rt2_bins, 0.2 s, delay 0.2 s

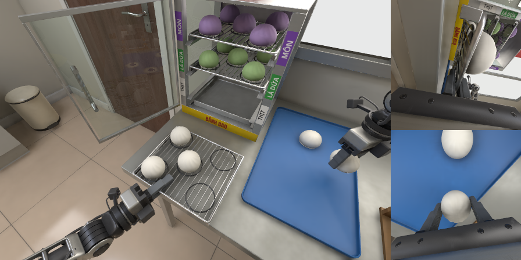R 412 -392 79, 0 0 -100, 37 -93 0, 61. L 351 92 30, 72 -70 1, -2 1 100, 5. Base. Head 3 47. Camera 120 4 491, 68 4 -73, 5 -100 0

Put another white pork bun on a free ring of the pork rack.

0 118 166 132 127 128 153 116 128 128 128 128 128 128 255 128 128 128 128 128
